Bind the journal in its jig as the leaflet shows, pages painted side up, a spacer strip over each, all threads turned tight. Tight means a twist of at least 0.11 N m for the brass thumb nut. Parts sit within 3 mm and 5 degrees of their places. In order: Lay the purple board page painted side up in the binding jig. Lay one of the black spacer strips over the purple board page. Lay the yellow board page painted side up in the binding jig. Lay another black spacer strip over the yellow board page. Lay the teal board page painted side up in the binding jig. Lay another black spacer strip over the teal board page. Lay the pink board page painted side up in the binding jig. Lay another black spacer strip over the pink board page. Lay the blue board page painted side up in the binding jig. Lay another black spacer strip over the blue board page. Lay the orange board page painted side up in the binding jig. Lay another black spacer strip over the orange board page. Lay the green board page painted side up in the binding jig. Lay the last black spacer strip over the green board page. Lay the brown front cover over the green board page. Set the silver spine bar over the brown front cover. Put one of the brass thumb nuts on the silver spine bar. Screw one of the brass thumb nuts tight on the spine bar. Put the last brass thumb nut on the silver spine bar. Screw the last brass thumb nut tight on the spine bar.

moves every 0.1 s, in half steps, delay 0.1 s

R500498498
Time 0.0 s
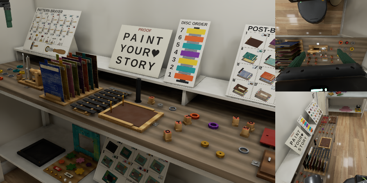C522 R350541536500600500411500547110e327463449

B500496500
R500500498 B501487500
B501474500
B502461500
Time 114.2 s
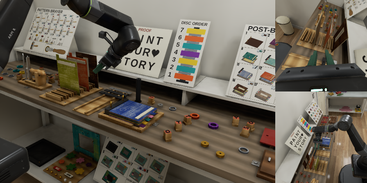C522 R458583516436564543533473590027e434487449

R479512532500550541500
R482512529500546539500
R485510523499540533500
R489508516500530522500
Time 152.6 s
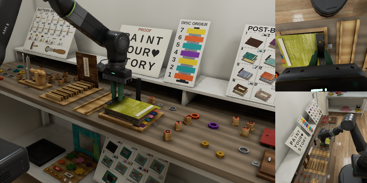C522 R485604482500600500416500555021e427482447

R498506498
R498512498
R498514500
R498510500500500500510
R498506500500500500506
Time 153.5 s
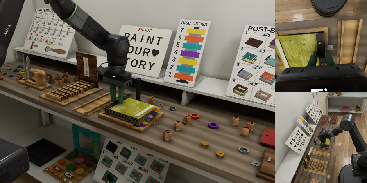C522 R485607482499600500416499555027e428483448

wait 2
R498480498
R496462501500502500500
R489450516500514510500
R480446537498528522500
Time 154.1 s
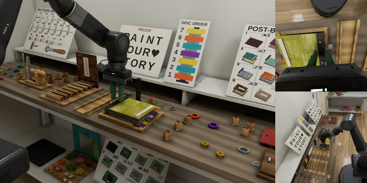C522 R485603482499600500417499555027e427481446

R475454552498538530500
R469466563501544537500
R468470567500548541500
R468472567499548543500
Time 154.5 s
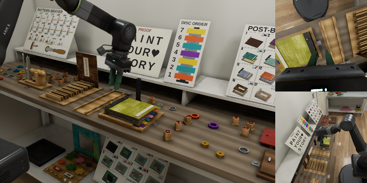C522 R480593493479598502436484575027e428483449

R469472569500548541500
R469470569500550541500
R469470569500550541500
R472472568502550541500
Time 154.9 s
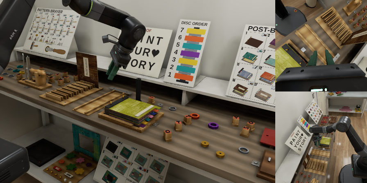C522 R473587508453587514475471592027e434489453

R475478564502550541500
R478484559500548541500
R479492555500548541500
R480500549502550541500
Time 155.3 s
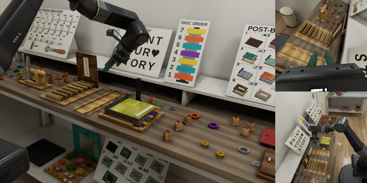C522 R468583522438570534519471594027e438494455

R481508543500550541500
R484510540500550539500
R487510534501546535500
R490510529500540531500
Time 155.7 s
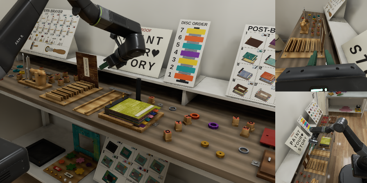C522 R464584532436551558559483579027e441495454

R492508521500528522500
R494504511501516515500
R497500505501508506500
R498500500500504502500
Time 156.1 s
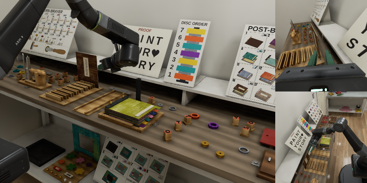C522 R462586537442540571577495564027e442496454

hold
hold
R498498500
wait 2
R493502503504492503493
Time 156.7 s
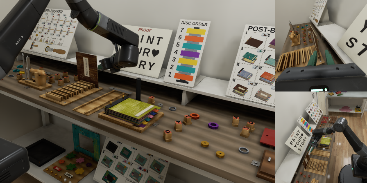C522 R462586538443539572578496563027e442496454

R486504507505482505500
R476510516508470510500
R467512520512462513500
R463514523512466511500
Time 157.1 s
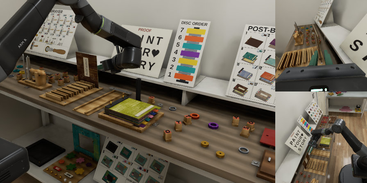C522 R460587539433534565569497572020e445502458

R463512521509478508500
R468508518503490505500
R477506512
R487500505
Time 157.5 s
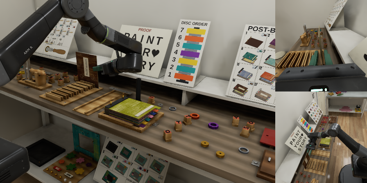C522 R452590544420526554555496583020e446511466

R494498501500500500480
hold
hold
hold
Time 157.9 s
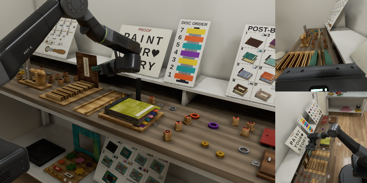C522 R451590545420526554555497584014e446511467

hold
hold
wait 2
R508488491
R522474484
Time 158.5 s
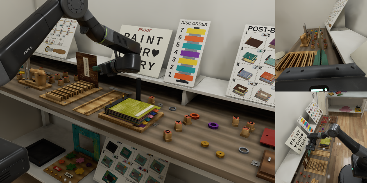C522 R451590545420526554555496584002e446511467

R545458468500502502500
R566448454499504506500
R583444445500506510500
R590444441499508514500
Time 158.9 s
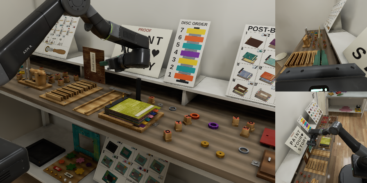C522 R463581537420524555557499582002e449509461

R583450431496514522500
R571458421494520529500
R548472416494528540500
R524488413493532545500
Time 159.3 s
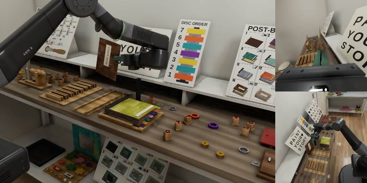C522 R481571521425512565566513574002e457508449

R509498416490534549500
R505502417490534551500
R503506417490534551500
R503506417490534549500
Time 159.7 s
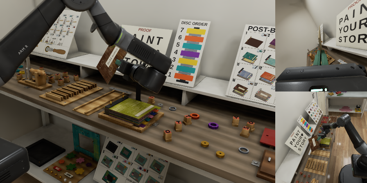C522 R484571503444492583572545553002e461502434

R503506417490534549500
R505506417490534549500
R505508415490534549500
R505510415490534549500
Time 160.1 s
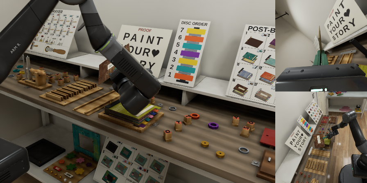C522 R485573484474483595560574530002e461498420

R505512415490534549500
R505514415490534549500
R509520418490534549500
R513532425490532549500
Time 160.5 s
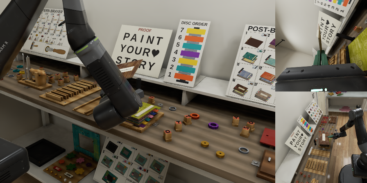C522 R487576465506487599532594510002e459493405

R525560456492528541500
R535584489493524533500
R535586509495516524500
R525572515497510514500
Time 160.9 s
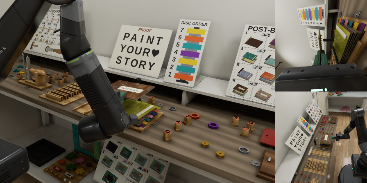C522 R494591457529497596504600501002e463497398

R514550511
R503530505498502502500
R498514500
hold
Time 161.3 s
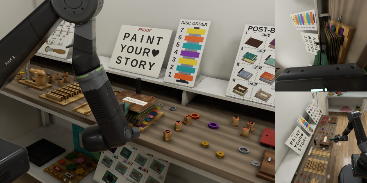C522 R497601459532500595500600500002e470506399

hold
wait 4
R498504502
R498508502
R498510500
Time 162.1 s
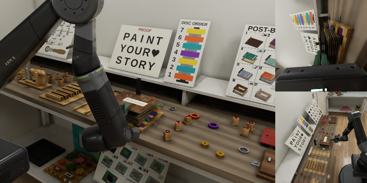C522 R496601459532501595500600499002e471507399

R498508500
hold
hold
hold
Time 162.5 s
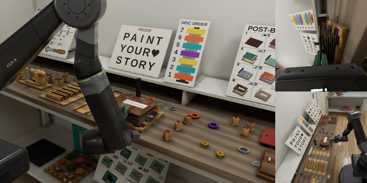C522 R496603459532501595500600500002e472509399

R498498500498500502500
R498498500493500503500
R498498500491500502500
R498500502492500500510
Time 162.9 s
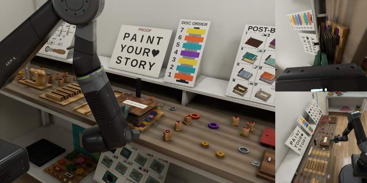C522 R496603459532504595499600496002e471507399

R498502502494500501506
hold
hold
R498500500
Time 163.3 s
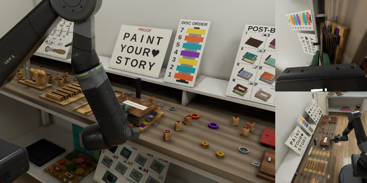C522 R496603459532506595498600494012e470505400

hold
hold
hold
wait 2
R493498484
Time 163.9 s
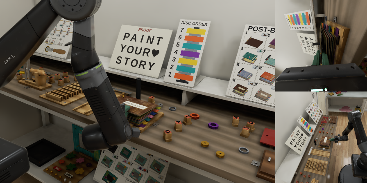C522 R496603459532507595498600493006e469505400

R488494469500498498519
R480484459499494494500
R474470458494486489500
R468450475488472477500
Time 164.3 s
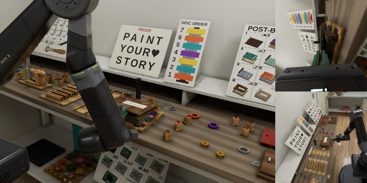C522 R493601452529507596501600492019e468504395

R465436501484460466534
R467444530481454461500
R471462551481454461500
R474480568481454461500
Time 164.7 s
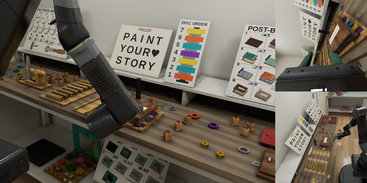C522 R487589454502516599529594484060e457491397

R476490577482454460500
R479494581482454460500
R480496580481454461500
R480496578481454461500
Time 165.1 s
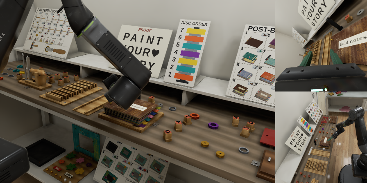C522 R482588471475533591561578488060e451486412

R480496578479454461500
R482496578479454461500
R482496576482456460500
R485496574482456460500
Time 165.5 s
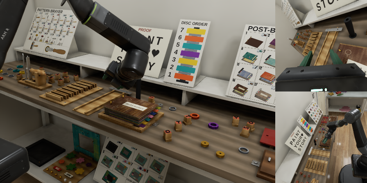C522 R478587489459556572583556504060e444484427

R485496574481454461500
R487498573481454461500
R490502569481456461500
R495510566481456461500
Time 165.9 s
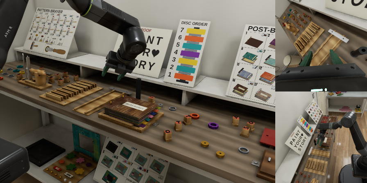C522 R476587505457577548590532529060e436484440

R499520563482454460500
R505530556482454460500
R508538551481456461500
R513548548481456461500
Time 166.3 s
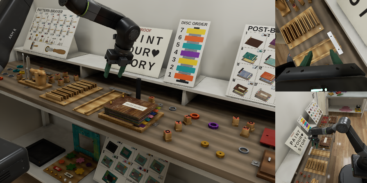C522 R477592519471593522581512557060e431488454

R517554544483456462500
R517550536484462466500
R515540528488470471500
R509526518492478480500
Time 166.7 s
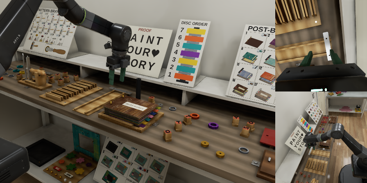C522 R480603528493600504562502579060e428497468

R506516509494488489500
R504508503497496495500
R500502500500498498500
hold
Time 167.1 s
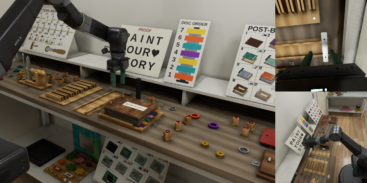C522 R482607530500600500555500584060e426501473

hold
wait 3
R498506498
R498518498
R500530498
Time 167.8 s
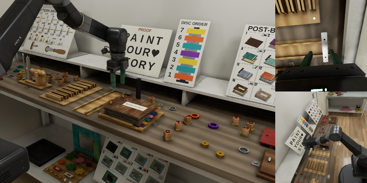C522 R482607530501600500554500584060e426501473

R500536500
R498528500
R498516498
R498506498
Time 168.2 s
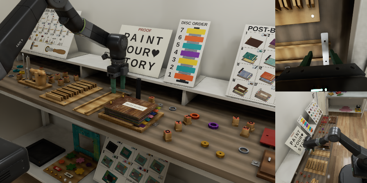C522 R482614531500600500554500584060e428504475

R498502498500500500460
R498500500500500500460
R498498500500500500460
hold
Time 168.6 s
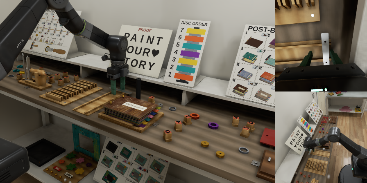C522 R482615530500600500554500584060e428505475

R498498498500500500460
R498498498500500500472
hold
hold
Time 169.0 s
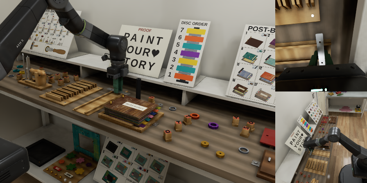C522 R482615530500600500554500584022e428505475

hold
hold
R500482500
R499466496500498500500
R495452474500482500500
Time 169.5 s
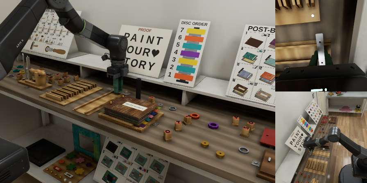C522 R482614530500600500554500584021e428504475

R494448452500464500500
R493452435500450500500
R493462425500442500500
R491468423500440500500
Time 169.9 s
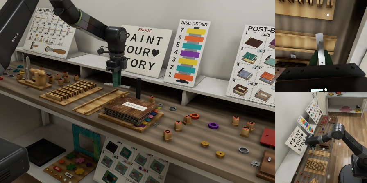C522 R481604521500600500532500595021e425494467

R491470425500440500500
R494478429498440500500
R497486434498440500500
R498496440498440500500
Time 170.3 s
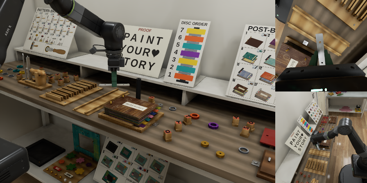C522 R480598505501600501486499599021e422485455

R501502447500438500500
R502510449500438500500
R504512452500440500500
R503512456498446500500
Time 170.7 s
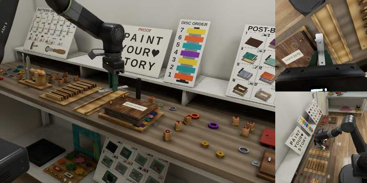C522 R480598493500600501443499582021e422481449

R501510464498456500500
R499506475500468500500
R499502485500480500500
R500500492
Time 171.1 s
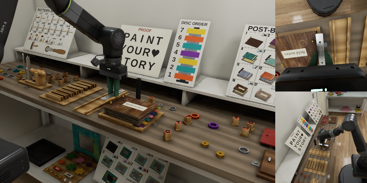C522 R481601485500600500419500558021e424480447

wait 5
R498498500
hold
hold
hold
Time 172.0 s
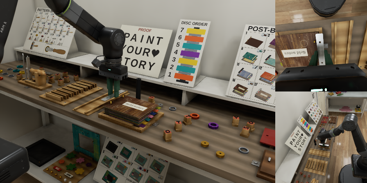C522 R481601484500600500417500555021e424480446

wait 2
R508500491
R519502486
R519504486
R510508490
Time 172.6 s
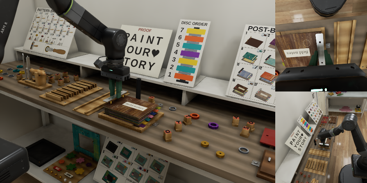C522 R484602483500600500417500555021e425480446

R503508495
R500508498
R498504498
hold
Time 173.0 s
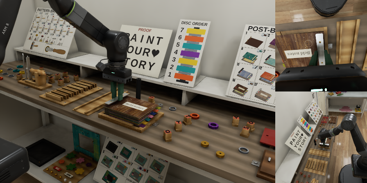C522 R485604482500600500417500555021e427481446

hold
hold
R498504500
R498510500500500500510
R498508500502500498506
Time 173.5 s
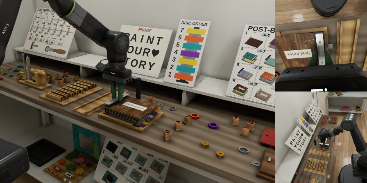C522 R485604482500600500417500555021e427482447

hold
R498498498500500500500
hold
R498498500
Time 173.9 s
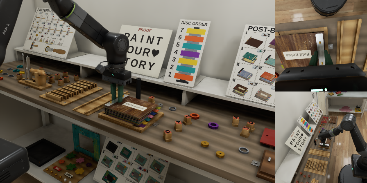C522 R485605482500600501417500555021e428482447

hold
hold
hold
hold
R498484500
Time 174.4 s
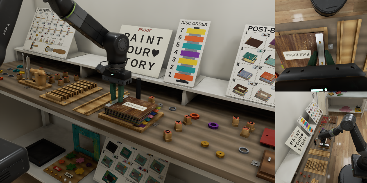C522 R485605482500600501417500555027e428482447

R501468496500500500511
R518452483
R539446467500498500500
R563462450
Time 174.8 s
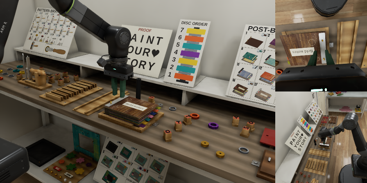C522 R488598479500600501417500555030e426480444

R583486435500498500500
R590498429500498500500
R590500429500498500500
R588500430498498500500
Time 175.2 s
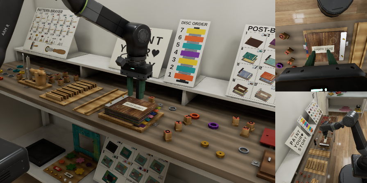C522 R506594465500600501416499554038e434481438

R590498431498496498500
R590498431
R588498428500498500500
R588498430500498500500
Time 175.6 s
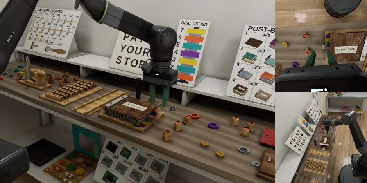C522 R526595450500600501414499552038e447488432

R590498431
R590498431498498498500
R588500430498496498500
R583508433
